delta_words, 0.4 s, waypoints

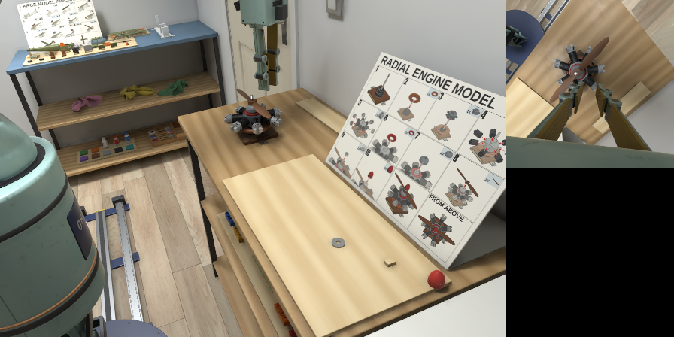R 10 388 1091, -3 100 0, 54 2 84, 34. Camera 1353, -5 53 84, 100 9 0

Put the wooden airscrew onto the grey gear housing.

R right 37 down 28 away 14 tipaway 1 ccw 26
